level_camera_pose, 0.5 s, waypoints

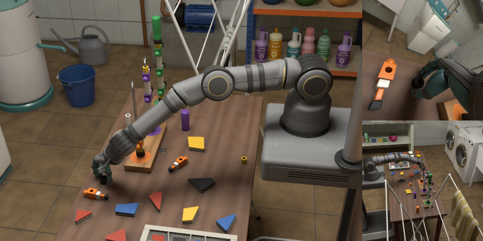R -291 1052 1176, -4 100 -3, -67 0 74, 42, tips 13 12 104, 20 67 105, 5 67 105. Base. Camera 1069, -3 58 81, 100 4 0
R427763544496600497433500574042t500500500i500500500m500500500 B500500500

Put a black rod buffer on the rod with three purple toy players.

R427763544496600497434499575022t500508500i500492500m500492500
